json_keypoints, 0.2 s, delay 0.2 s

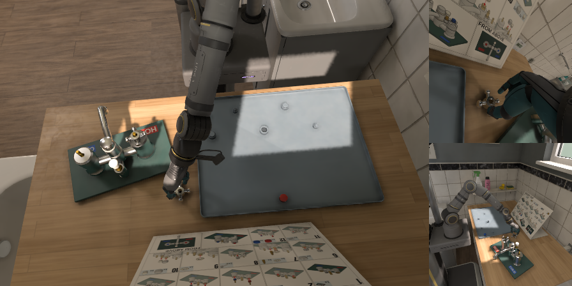R 544 -121 882, 0 0 -100, 73 -68 0, 21, tips 13 16 105, 13 63 105, 6 36 63. Base. Camera 747 -16 1600, -42 0 -91, 7 100 -3
{"arm": {"points": [544.4, -120.3, 1001.9, 529.3, -106.8, 881.9, 559.1, -134.6, 881.9], "thumb": [12.7, 16.3, 104.6], "index": [12.6, 63.0, 105.0], "middle": [5.5, 36.4, 62.7]}, "base": [0.0, 0.0, 0.000]}

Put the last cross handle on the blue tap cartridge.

{"arm": {"points": [544.4, -121.8, 991.9, 529.4, -108.1, 871.9, 559.1, -136.5, 871.9], "thumb": [12.6, 16.5, 104.6], "index": [12.5, 63.0, 105.0], "middle": [5.5, 36.4, 62.8]}, "base": [-0.1, 0.0, 0.000]}
